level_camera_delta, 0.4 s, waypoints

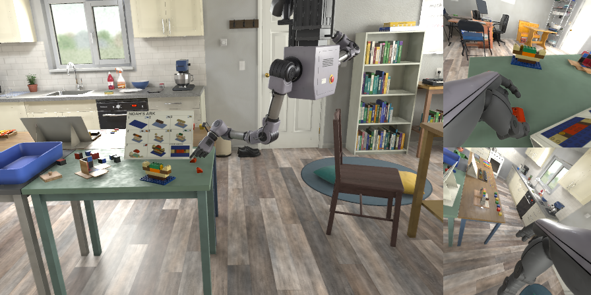R 485 103 2184, 0 100 0, -75 0 66, 96, tips 15 -12 123, 26 105 124, 5 106 125, -16 106 122, -40 102 103. L -183 625 1776, -66 73 18, 15 -11 98, 35, tips 14 -12 124, 23 -80 126, 5 -44 74, -11 -40 66, -27 -37 60. Base. Camera 668, -1 31 95, 100 3 0

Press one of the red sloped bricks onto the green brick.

R500500500 L499520499500499500493t501495500i500505500m500500500r500499499l500500500 B500500500
